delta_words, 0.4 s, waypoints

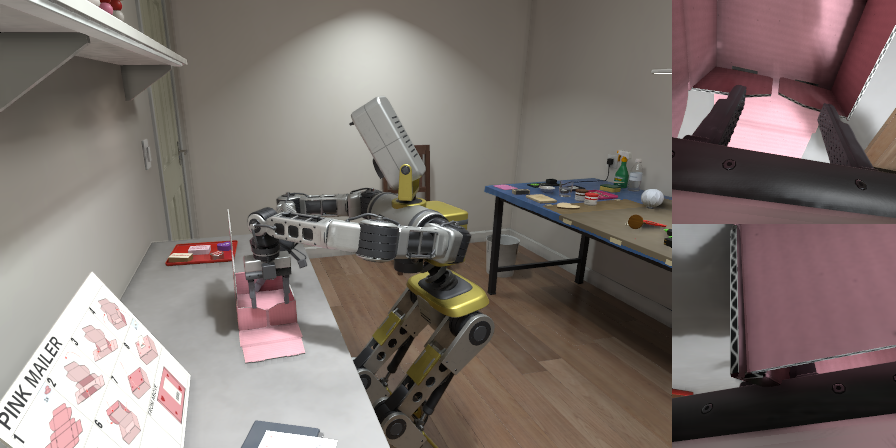R -253 569 1235, -54 83 -15, 25 -1 -97, 9. L -178 513 1028, 1 100 1, 97 -1 25, 70. Base. Camera 1390, -1 29 96, 100 2 0

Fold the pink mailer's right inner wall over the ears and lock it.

R left 4 down 3 near 3 tipleft 1 close 1 L right 2 up 16 near 26 ccw 8 tipleft 1 close 22 B500500500
